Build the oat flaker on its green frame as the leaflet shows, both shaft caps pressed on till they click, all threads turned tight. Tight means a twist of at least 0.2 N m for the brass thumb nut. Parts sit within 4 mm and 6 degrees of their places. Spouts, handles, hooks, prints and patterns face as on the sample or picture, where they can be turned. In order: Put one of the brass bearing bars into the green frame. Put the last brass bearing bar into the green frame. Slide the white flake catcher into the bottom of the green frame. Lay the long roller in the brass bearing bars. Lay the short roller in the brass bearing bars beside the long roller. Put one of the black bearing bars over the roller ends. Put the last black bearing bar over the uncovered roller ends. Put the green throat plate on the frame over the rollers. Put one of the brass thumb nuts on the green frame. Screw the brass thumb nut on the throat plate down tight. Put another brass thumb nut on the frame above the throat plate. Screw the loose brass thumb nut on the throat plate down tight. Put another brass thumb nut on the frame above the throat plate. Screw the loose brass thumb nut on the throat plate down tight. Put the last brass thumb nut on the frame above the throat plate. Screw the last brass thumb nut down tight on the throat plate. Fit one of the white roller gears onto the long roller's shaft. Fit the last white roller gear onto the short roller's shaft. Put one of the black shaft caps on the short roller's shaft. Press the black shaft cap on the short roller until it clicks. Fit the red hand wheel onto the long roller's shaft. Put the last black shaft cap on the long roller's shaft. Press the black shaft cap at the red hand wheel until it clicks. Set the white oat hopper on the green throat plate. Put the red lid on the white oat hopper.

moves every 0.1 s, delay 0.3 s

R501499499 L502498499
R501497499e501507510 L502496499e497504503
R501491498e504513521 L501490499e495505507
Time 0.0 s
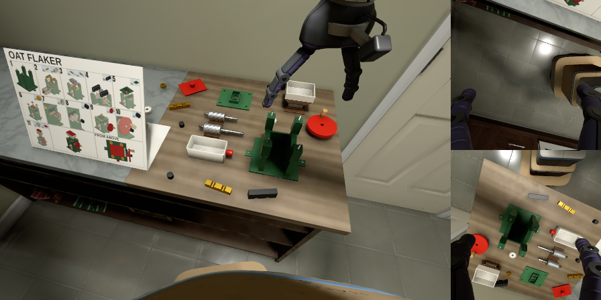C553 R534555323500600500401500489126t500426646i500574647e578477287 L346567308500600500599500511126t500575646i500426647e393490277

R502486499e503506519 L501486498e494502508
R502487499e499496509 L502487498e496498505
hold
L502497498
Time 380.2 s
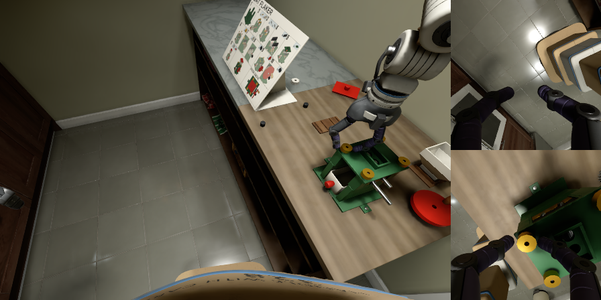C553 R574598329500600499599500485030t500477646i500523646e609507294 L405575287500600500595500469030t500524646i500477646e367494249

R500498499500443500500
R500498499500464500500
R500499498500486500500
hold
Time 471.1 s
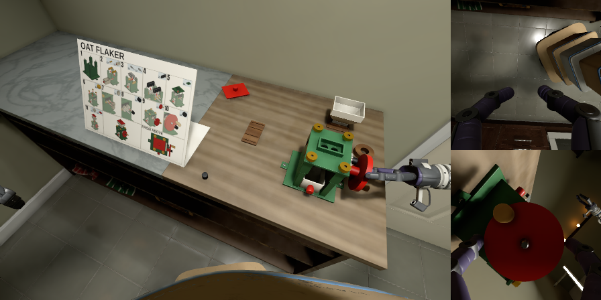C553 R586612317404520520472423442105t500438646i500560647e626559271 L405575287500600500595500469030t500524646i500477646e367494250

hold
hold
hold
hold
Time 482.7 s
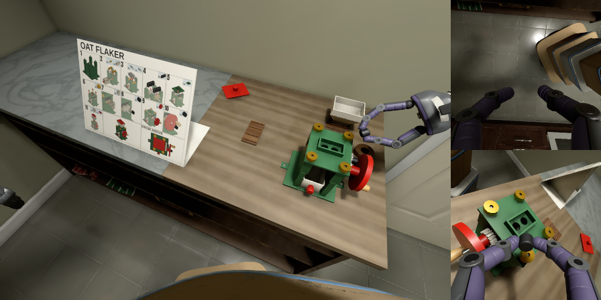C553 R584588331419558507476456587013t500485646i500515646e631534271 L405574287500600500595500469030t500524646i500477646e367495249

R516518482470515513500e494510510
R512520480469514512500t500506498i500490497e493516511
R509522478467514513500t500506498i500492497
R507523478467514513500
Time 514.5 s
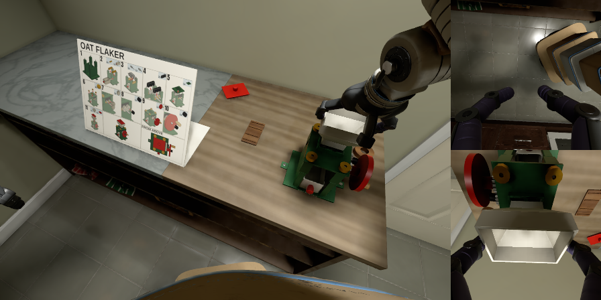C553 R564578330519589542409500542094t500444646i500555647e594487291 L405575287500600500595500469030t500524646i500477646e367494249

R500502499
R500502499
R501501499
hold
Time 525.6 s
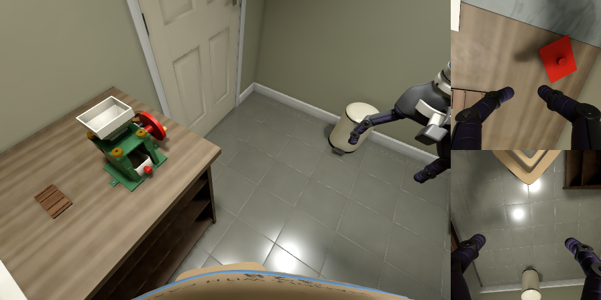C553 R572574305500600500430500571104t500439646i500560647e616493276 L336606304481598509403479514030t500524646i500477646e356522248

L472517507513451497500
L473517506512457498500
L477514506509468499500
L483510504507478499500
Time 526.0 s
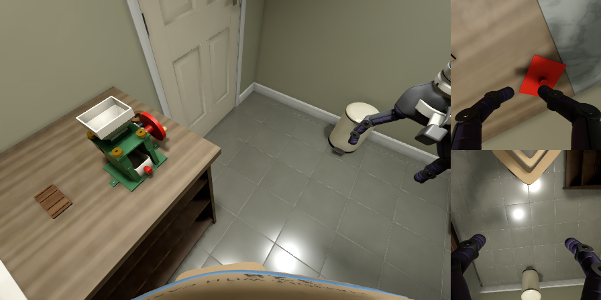C553 R572574305500600500430500571104t500439646i500560647e616493276 L326612307478597511416487448030t500524646i500477646e357527251

L491504502504488499500
L498499500
hold
hold
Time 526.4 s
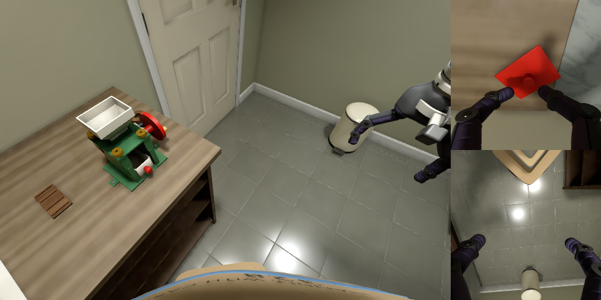C553 R572574305500600500430500571104t500439646i500560647e617493275 L316619310476596512451499413030t500524646i500477646e360533258

hold
hold
L502498500
hold
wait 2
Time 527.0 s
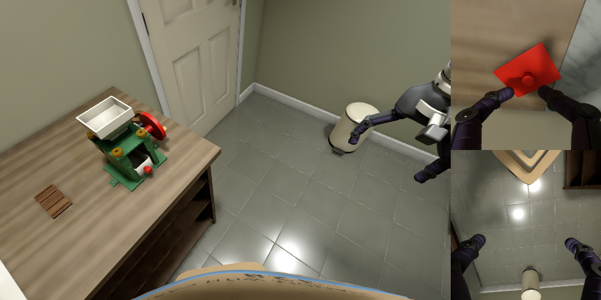C553 R572574305500600500430500571104t500439646i500560647e616493275 L315619310476596513454500411030t500524646i500477646e360533259

L499506499
L496515499500499501500
L494521499
L494521500
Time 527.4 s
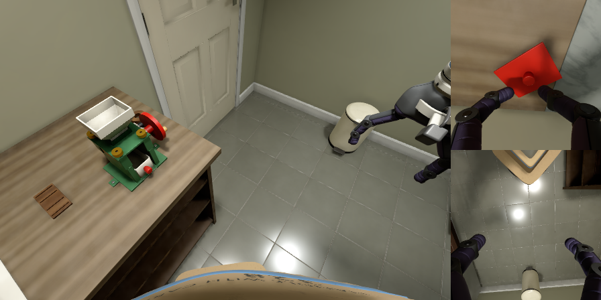C553 R572574305500600500430500571104t500439646i500560647e616493275 L315619311476596513454500411030t500524646i500477646e360533259

L495517500
L497512500
L499506500
hold
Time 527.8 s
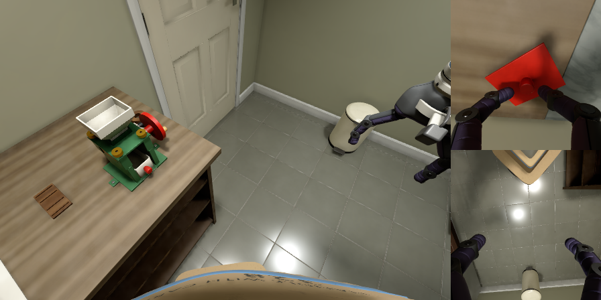C553 R572574305500600500430500571104t500439646i500560647e616493275 L312629311475596512455500411030t500524646i500477646e364541265

hold
Lt500495500i500505500
hold
Lt500494500
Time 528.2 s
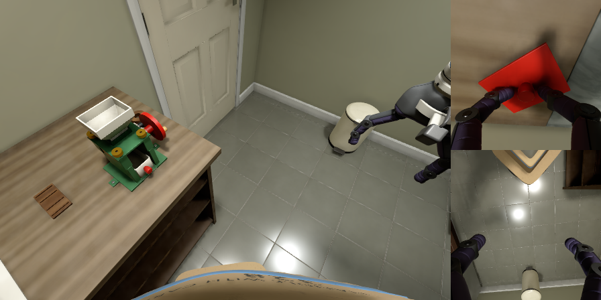C553 R572574305500600500430500571104t500439646i500560647e616493275 L311632311475596512455500411030t500524646i500477646e366543267

Lt500494500i500505500
Lt500494500i500505500
Lt500499499i500501499
Lt500493497i500511496
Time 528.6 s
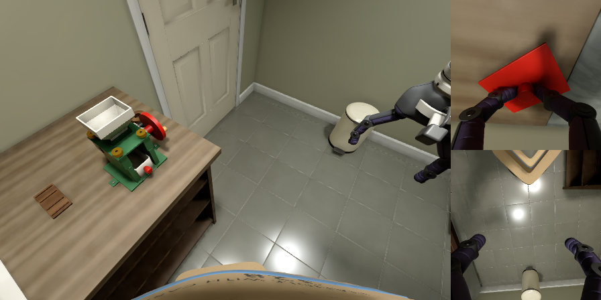C553 R572574305500600500430500571104t500439646i500560647e616493275 L311632311475596512455500411019t500518646i500482647e366543267

Lt500487494i500520491
L502496499t500483492i500525488
L502488499i500524489
L505478499t500488495i500517493
L517469502500502500500t500493498i500511497
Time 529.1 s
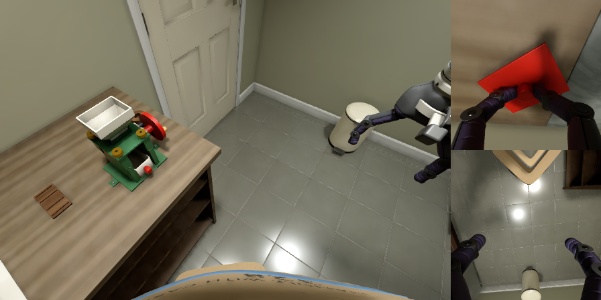C553 R572574305500600500430500571104t500439646i500560647e616493275 L311632311475596512455500411016t500516646i500483646e366543266

L531465507500504499500
L541463510500506499500t500492497i500512496
L547464512499507499500t500489496i500515494e497477492
L550463513499508500500t500487495i500518493
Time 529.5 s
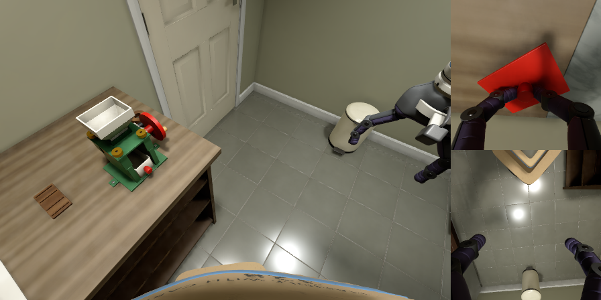C553 R572574305500600500430500571104t500439646i500560647e617493275 L314624312475596513454500411016t500516646i500483646e362537262

L550464513499509499500t500486494i500520491
L549465513499509499500t500485493i500523490
L549465513499510499500t500483492i500525488e508479511
L549465514500510499500e512469513
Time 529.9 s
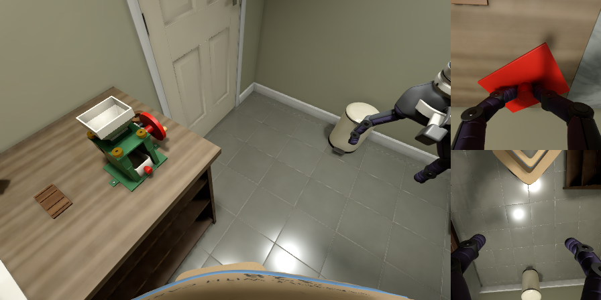C553 R572574305500600500430500571104t500439646i500560647e616493276 L332610317477596515445500416016t500516646i500483646e359527257

L549465513500510499500t500484493e515465514
L549464513499511499500e518466515
L549464513499511499500e521467516
L549465513499511499500e524469517
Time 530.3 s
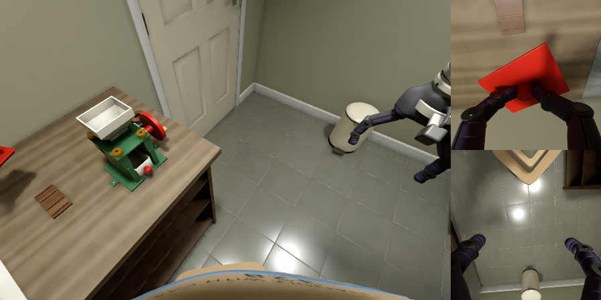C553 R572574305500600500430500571104t500439646i500560647e616493275 L352596323479596518434500425015t500515646i500483646e362518259

L549465513500511500500e526470516
L549466513500510500500e528471515
L549468513500510500500e530475516
L553472514500510499500e535475517
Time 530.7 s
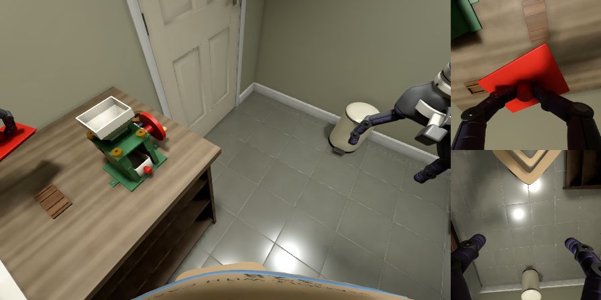C553 R572574305500600500430500571104t500439646i500560647e616493275 L375579329483596521422500438015t500515646i500483646e372501266

L554481515500509499500e536480518
L556491516501508500500e536488521
L555500515501508500500e535497523
L553505514500507500500t500486494i500521490
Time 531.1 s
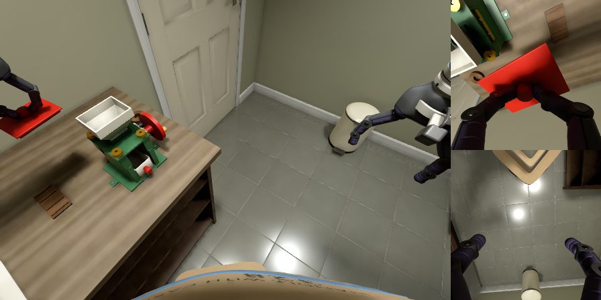C553 R572574305500600500430500571104t500439646i500560647e616493275 L397568335486596523414500449015t500515646i500483646e386491272

L545506512500505499500t500488495i500519492
L531510508501503499500t500493498i500511496
L516512504
L505508500
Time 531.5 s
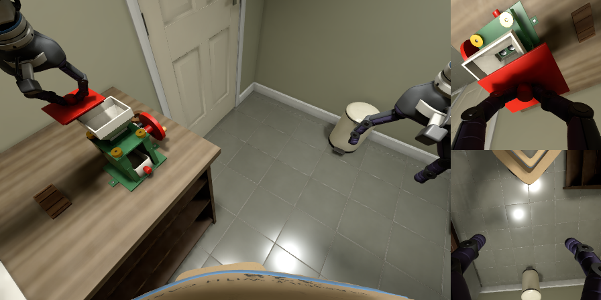C553 R572574305500600500430500571104t500439646i500560647e616493275 L419568342488596524409499459015t500515646i500483646e400490280

Lt500492497
hold
L499498499500501500500
hold
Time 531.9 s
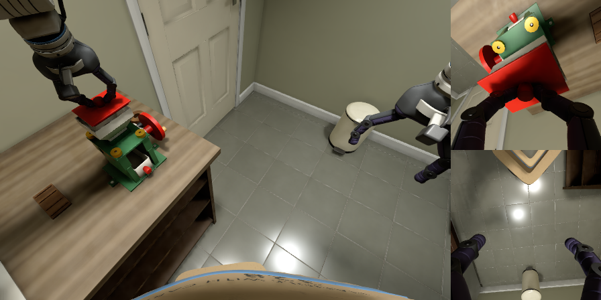C553 R571574304500600500430500571104t500439646i500560647e616493275 L426572343489596525408500460016t500516646i500483646e402492283

L499499499
hold
hold
L498499498
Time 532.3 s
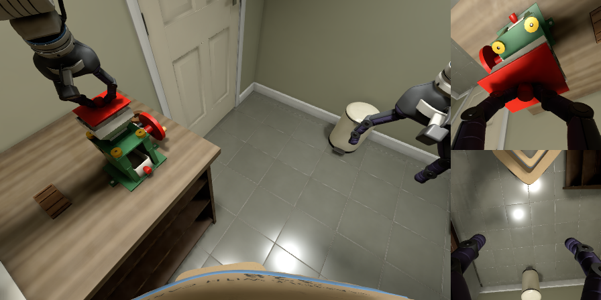C553 R572574305500600500430500571104t500439646i500560647e616493275 L426572344489596525408500461016t500516646i500483646e402492283

L497500497
hold
hold
hold
L497502499500498501500
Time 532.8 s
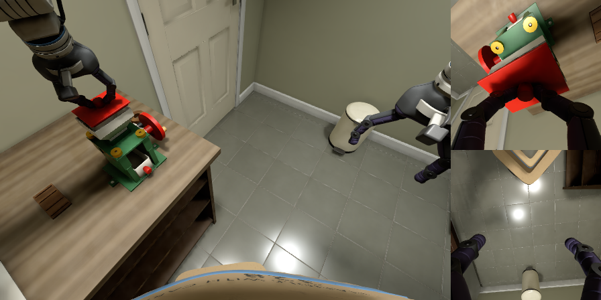C553 R572574305500600500430500571104t500439646i500560647e616493275 L425572343489596526408500461016t500516646i500483646e402492283

L495506499500497501500
L496506498
L497505498500499500500
L499504498
L499504498
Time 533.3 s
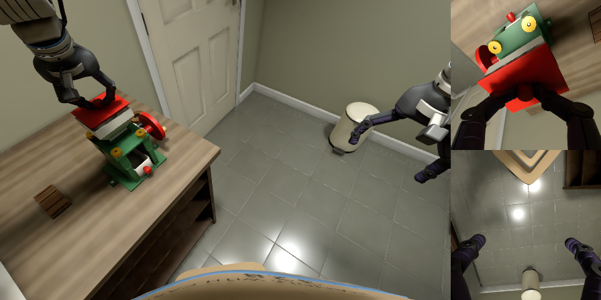C553 R571574305500600500430500571104t500439646i500560647e616493275 L424574343487596525409499459016t500516646i500483646e401493283

L500503498
L499503499
hold
hold
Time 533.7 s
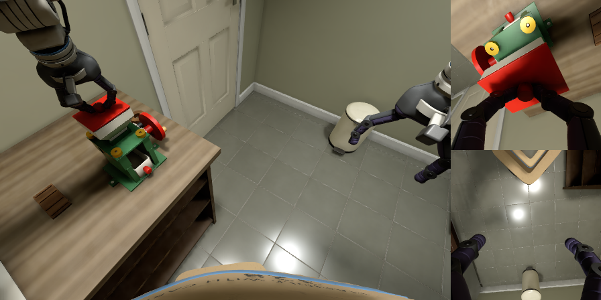C553 R572574305500600500430500571104t500439646i500560647e616493275 L424576343487596525409499458016t500516646i500483646e401494284

Lt500493498i500510497
Lt500498499i500503499
Lt500501500i500499500
Lt500503500i500497500
L499500498t500504500i500496500
hold
Lt500503500i500497500
Lt500503500
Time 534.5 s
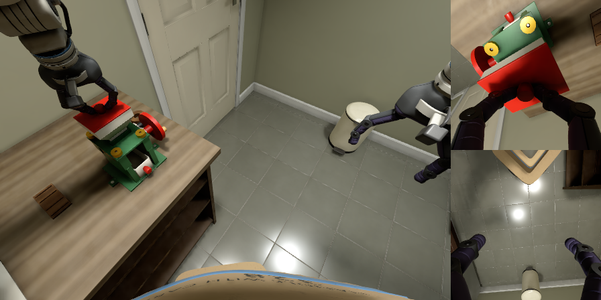C553 R571574305500600500430500571104t500439646i500560647e616493275 L424577344487596525409499458020t500518646i500481646e401495284

Li500497500
Li500497501
hold
Lt500501501
hold
L500498499t500508500i500490501
L500491498t500520499i500478500
L500481496t500519499i500476499
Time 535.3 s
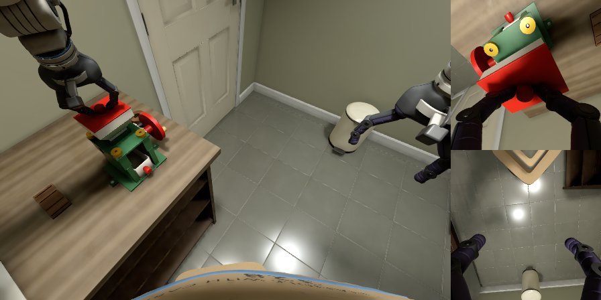C553 R572574305500600500430500571104t500439646i500560647e616493275 L424577343487596525409499458027t500522646i500478646e401495284

L498468490t500510500i500489500
L496460484t500501500i500499500e501476483
L492455477i500504500e501469474
L490455472i500504500e498470470
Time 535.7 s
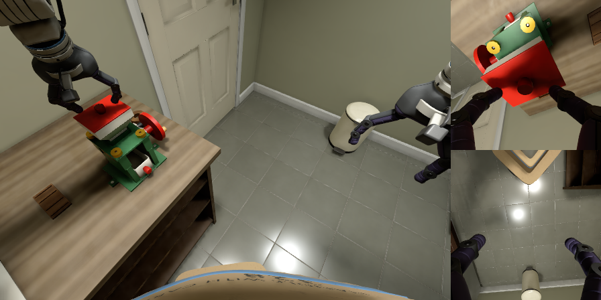C553 R572574305500600500430500571104t500439646i500560647e616493275 L424572342487596525409499458064t500540646i500459646e401493283

L490457471e499473468
L491463474e501477472
L493472480
L495481487
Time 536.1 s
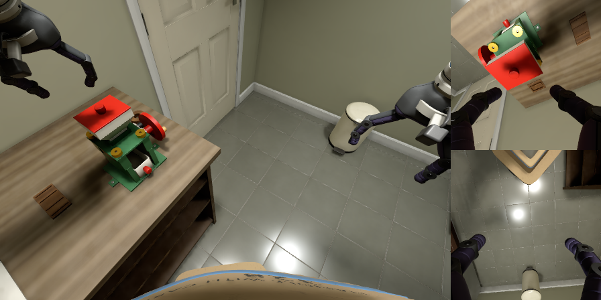C553 R572574305500600500430500571104t500439646i500560647e616493275 L420552332487596526409499458061t500539646i500461646e399479269

L497490493
L499496497
hold
hold
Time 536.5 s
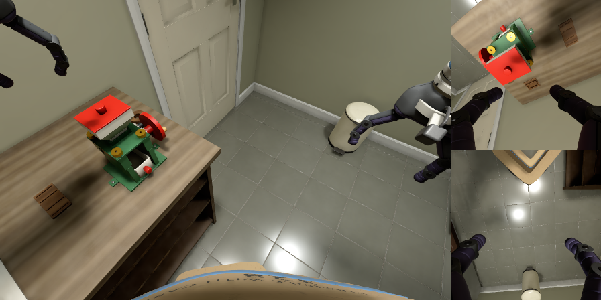C553 R571574305500600500430500571104t500439646i500560647e616493276 L418543327487596525409499458061t500539646i500462646e398474262

hold
hold
hold
hold
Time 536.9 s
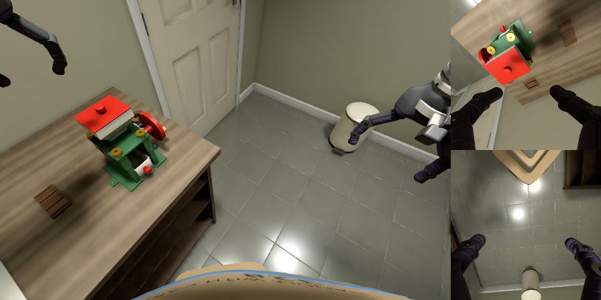C553 R571574305500600500430500571104t500439646i500560647e616493275 L418543326487596525409499458061t500539646i500462646e399474262

hold
hold
hold
hold
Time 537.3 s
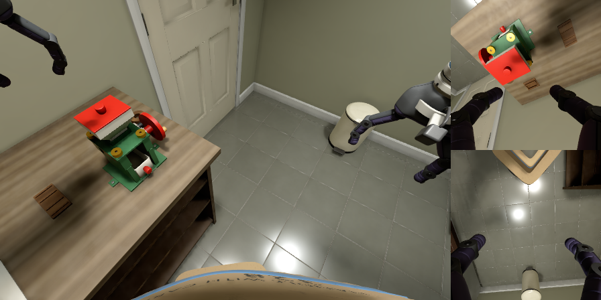C553 R571574305500600500430500571104t500439646i500560647e616493275 L418543326487596525409499458061t500539646i500462646e399474262

hold
hold
hold
hold
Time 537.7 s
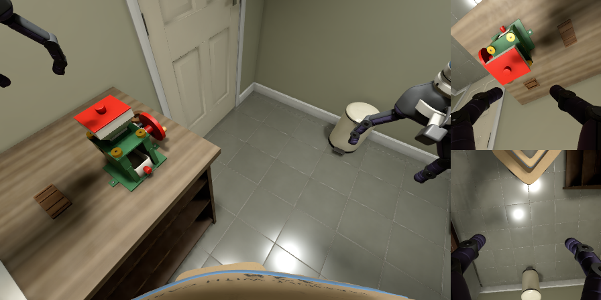C553 R571574305500600500430500571104t500439646i500560647e616493275 L418543326487596525409499458061t500539646i500462646e399474262

done
